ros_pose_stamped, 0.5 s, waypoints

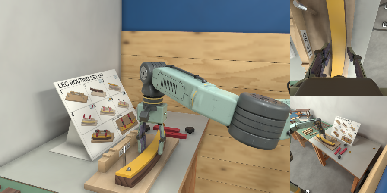R 696 -20 67, 0 0 -100, -96 28 0, 51. Base. Camera 655 761 424, 8 -97 -23, -100 -9 2
pose: {position: {x: 0.6956, y: -0.0204, z: 0.0668}, orientation: {x: -0.600, y: 0.800, z: -0.001, w: 0.001}}
gripper: {position: 0.0513}
base: {forward: 0.0000, left: 0.0000, turn_left: 0.000}

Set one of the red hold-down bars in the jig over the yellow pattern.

pose: {position: {x: 0.6903, y: -0.0451, z: 0.1077}, orientation: {x: -0.655, y: 0.754, z: -0.039, w: 0.015}}
gripper: {position: 0.0464}
